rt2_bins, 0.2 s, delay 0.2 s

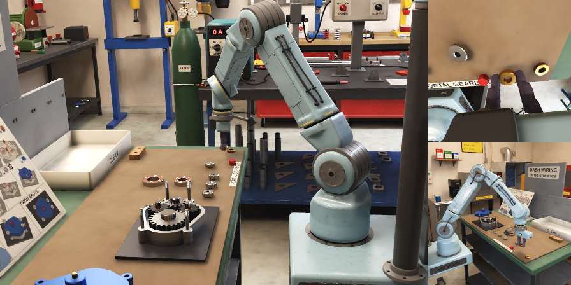R 387 -346 58, 0 -1 -100, 13 -99 1, 25. Base. Camera 203 1221 563, 13 -95 -30, -99 -13 -3

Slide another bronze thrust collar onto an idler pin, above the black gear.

0 135 161 133 128 127 127 253 128 128 128
